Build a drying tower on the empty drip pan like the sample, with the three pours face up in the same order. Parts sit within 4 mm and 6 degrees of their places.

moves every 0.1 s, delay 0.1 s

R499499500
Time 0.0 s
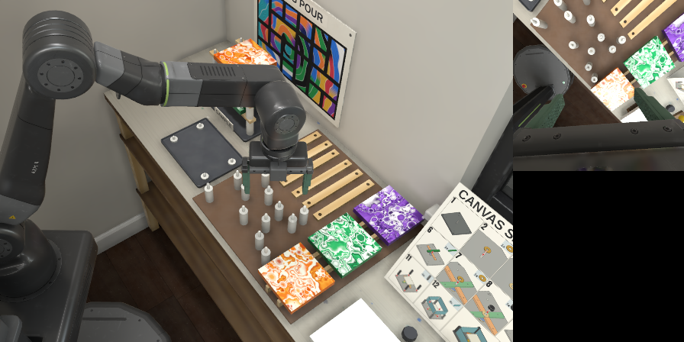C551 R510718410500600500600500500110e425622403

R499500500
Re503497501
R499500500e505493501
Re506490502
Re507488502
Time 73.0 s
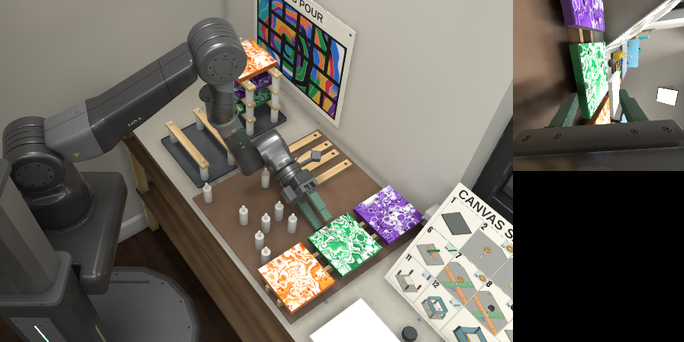C551 R542765418555534424519406472064e480660450

R509507486
R506504489
R503502495
R500500498
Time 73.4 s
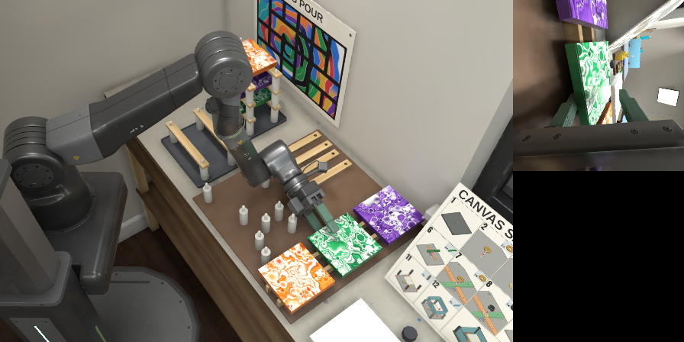C551 R545767413555534424520406472064e482663446

R499499500
hold
hold
hold
R499499500500500500497
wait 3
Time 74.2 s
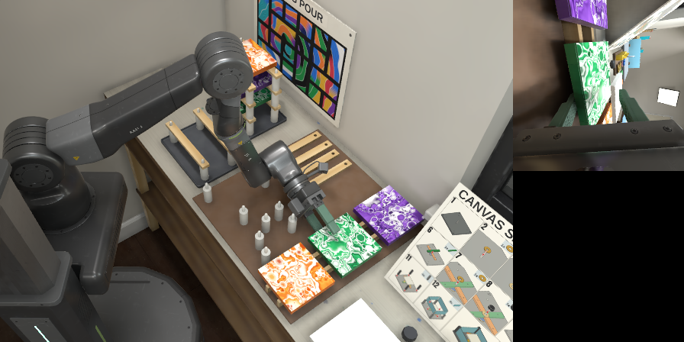C551 R545767413555534424520406472060e482663446

R499500500500500500497
hold
R499499500500500500497
hold
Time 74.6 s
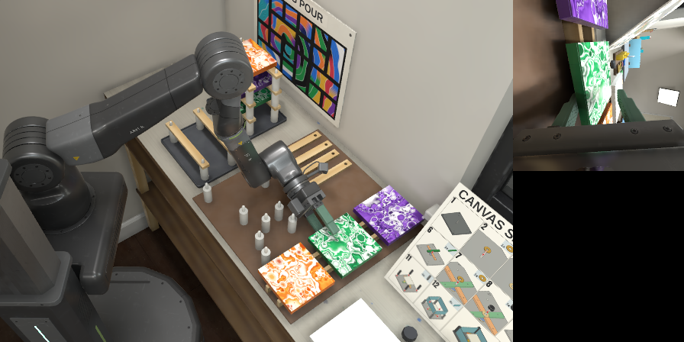C551 R545767413555534424520406472054e482663446

R499499500500500500497
hold
R499499500500500499497
hold
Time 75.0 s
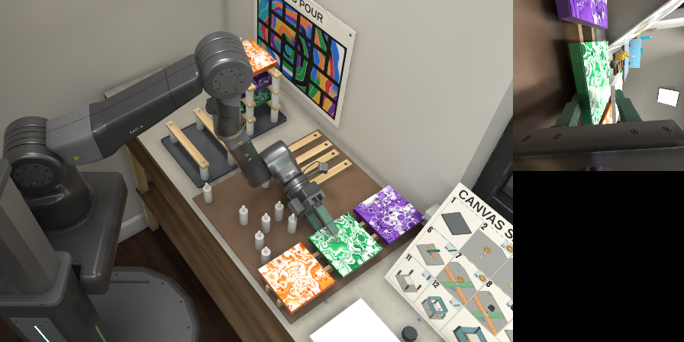C551 R545767413555534424520406472049e482663446

R499500500500500500497
hold
R499499500500500500497
hold
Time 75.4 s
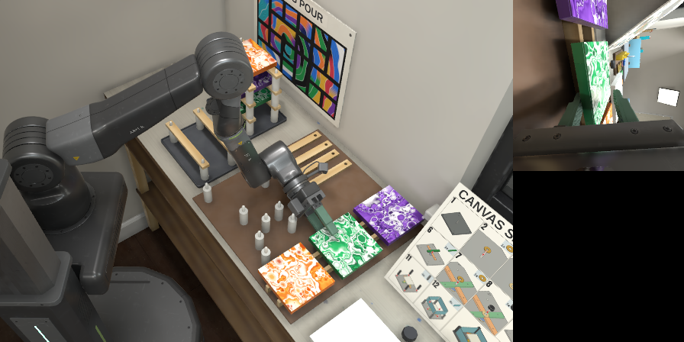C551 R545767413555534424520406472043e482663446

R499499500500500500497
hold
R500499500500500500497
hold
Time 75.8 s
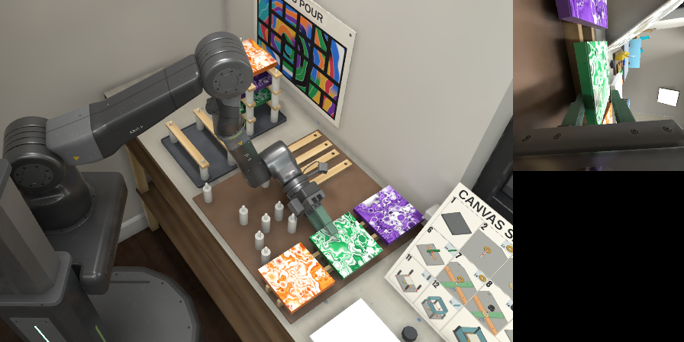C551 R546767413555534424520406472037e482663446

R499499500500500500497
hold
R499500500500500500497
hold
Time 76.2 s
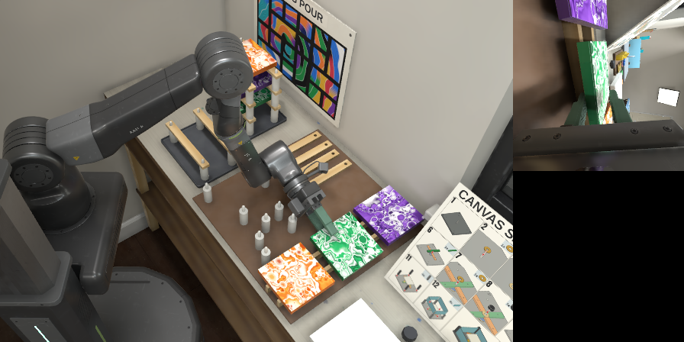C551 R545767413555534424520406472031e482663446

R499499500500500500497
hold
R499499500500500500497
hold
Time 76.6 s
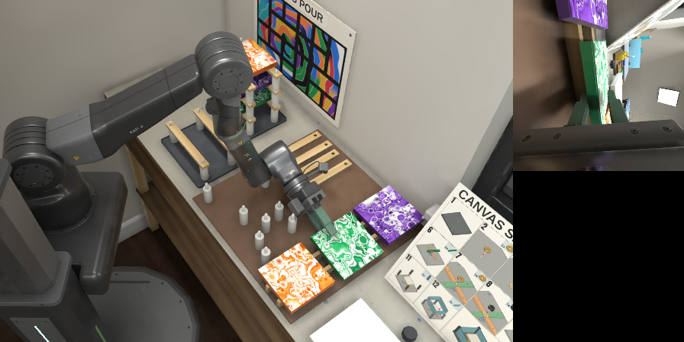C551 R545767413555534424520406472025e482663446

R499499500500500499497
hold
R499500500500500500497
hold
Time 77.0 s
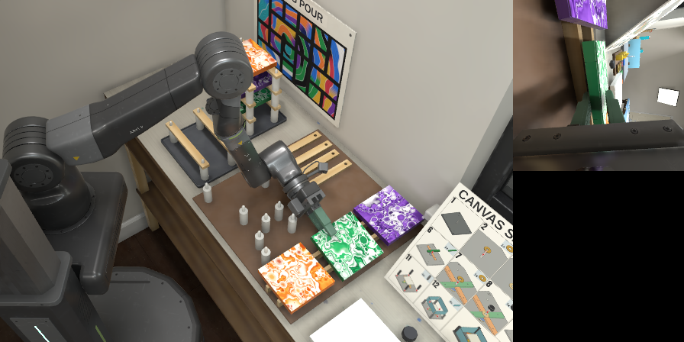C551 R545767413555534424520406472019e482663446

R499499500500500500497
hold
R499500500500500500497
hold
